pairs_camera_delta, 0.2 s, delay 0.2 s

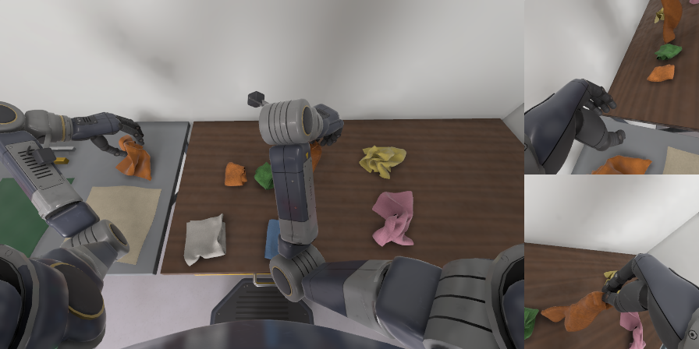R 133 -95 548, 16 37 91, 65 -73 19, 0, tips 15 40 125, 22 51 126, 8 51 125, -13 47 122, -28 49 109. L -371 -79 605, 19 39 90, -75 65 -12, 40, tips 15 -19 125, 21 -74 126, 4 -75 125, -12 -75 122, -28 -77 109. Base. Head 0 57. Camera 1470, 0 -54 -84

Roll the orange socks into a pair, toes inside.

R: position x=+19 y=+6 z=+17 rotation rx=-2.0 ry=-1.5 rz=+0.9 thumb thumb_x=+5 thumb_y=+42 thumb_z=-24 index index_x=-4 index_y=-25 index_z=-12 middle middle_x=-2 middle_y=-11 middle_z=-6 ring ring_x=+0 ring_y=+0 ring_z=+0 little little_x=+0 little_y=+0 little_z=+0 | L: position x=+0 y=+0 z=+0 grip=-1 thumb thumb_x=+0 thumb_y=+0 thumb_z=+0 index index_x=+0 index_y=+0 index_z=+0 middle middle_x=+0 middle_y=+0 middle_z=+0 ring ring_x=+0 ring_y=-1 ring_z=+0 little little_x=+0 little_y=-1 little_z=+0
